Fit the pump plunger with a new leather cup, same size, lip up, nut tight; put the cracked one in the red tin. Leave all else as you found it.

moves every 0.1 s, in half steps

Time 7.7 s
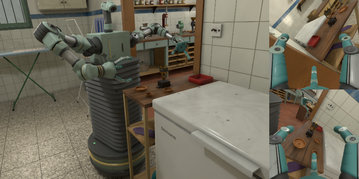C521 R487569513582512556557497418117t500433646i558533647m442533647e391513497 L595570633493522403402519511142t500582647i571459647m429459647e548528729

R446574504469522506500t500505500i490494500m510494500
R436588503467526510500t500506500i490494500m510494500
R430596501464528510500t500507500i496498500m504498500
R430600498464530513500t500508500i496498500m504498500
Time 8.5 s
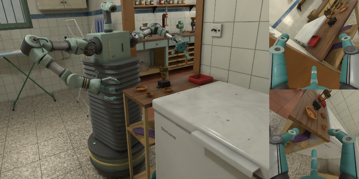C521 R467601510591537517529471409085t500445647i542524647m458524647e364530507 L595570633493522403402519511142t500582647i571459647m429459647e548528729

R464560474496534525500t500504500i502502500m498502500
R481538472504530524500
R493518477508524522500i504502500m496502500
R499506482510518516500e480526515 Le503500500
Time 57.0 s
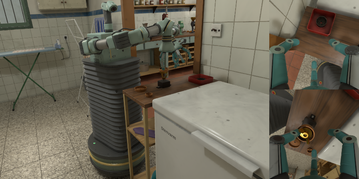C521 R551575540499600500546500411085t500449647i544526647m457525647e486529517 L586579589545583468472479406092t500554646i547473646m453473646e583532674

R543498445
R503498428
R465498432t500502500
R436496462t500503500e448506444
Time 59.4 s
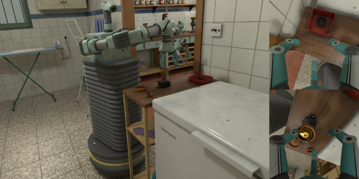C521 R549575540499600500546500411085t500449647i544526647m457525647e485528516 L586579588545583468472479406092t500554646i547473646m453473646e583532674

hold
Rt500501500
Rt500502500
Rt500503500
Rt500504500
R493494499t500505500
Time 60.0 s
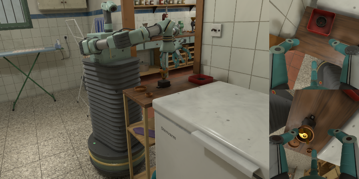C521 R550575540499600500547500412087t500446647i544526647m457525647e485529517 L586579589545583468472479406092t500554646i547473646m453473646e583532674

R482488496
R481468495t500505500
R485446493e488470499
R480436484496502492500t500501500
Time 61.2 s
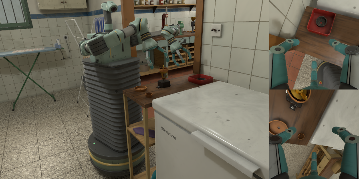C521 R530567516535590476539462416109t500437647i555532647m446531647e455532495 L586579589545583468472479406092t500554646i547473646m453473646e583532674

R445518437481500472500
R459512452486500479500
R472508468490500487500
R484502482493500492500
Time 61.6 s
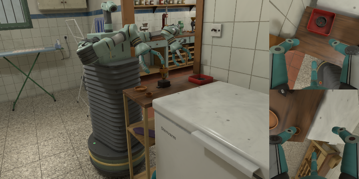C521 R524569508546583468534451420110t500437647i555532647m446531647e442541490 L586579588545583468472479406092t500554646i547473646m453473646e583532674

R492500494
hold
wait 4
R500498503
hold
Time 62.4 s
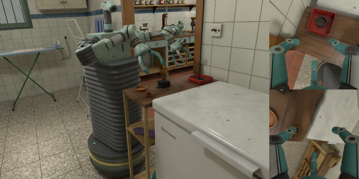C521 R523569507547582468533450420110t500437647i555532647m446531647e440542489 L586579589545583468472479406092t500554646i547473646m453473646e583532674

hold
hold
hold
hold
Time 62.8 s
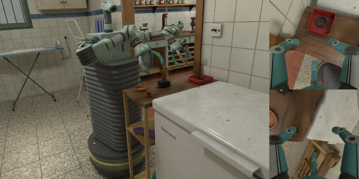C521 R524569507547582468533450420110t500437647i555532647m446531647e441542489 L586579589545583468472479406092t500554646i547473646m453473646e583532674

hold
hold
hold
hold
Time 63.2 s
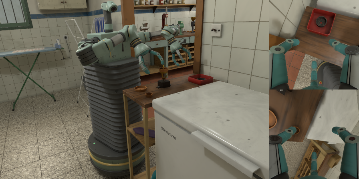C521 R524569507547582468533450420110t500437647i555532647m446531647e441542489 L586579589545583468472479406092t500554646i547473646m453473646e583532674

done
